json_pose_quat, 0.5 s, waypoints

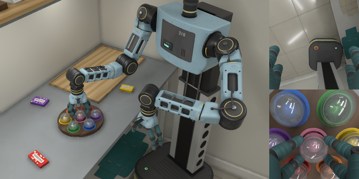R 512 -235 55, 0 0 -100, 89 -46 0, 32, tips 19 -24 130, 19 24 130, -19 24 130, -19 -25 130. L 411 151 135, 0 0 -100, 0 -100 0, 112, tips 19 66 131, 19 -66 131, -19 -66 131, -19 66 131. Base. Camera 1042 808 1051, -52 -61 -59, -77 64 2
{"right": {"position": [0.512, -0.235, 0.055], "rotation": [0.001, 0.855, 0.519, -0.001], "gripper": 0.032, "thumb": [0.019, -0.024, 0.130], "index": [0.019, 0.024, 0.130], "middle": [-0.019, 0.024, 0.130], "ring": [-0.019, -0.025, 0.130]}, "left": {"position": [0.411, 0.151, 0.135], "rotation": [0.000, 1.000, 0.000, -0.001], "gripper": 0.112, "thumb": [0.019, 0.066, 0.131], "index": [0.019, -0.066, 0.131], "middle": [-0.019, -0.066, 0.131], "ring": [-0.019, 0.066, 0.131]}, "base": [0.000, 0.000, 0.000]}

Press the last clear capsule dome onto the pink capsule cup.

{"right": {"position": [0.512, -0.235, 0.048], "gripper": 0.017, "thumb": [0.019, -0.013, 0.127], "index": [0.019, 0.005, 0.124], "middle": [-0.019, 0.005, 0.124], "ring": [-0.019, -0.005, 0.124]}}
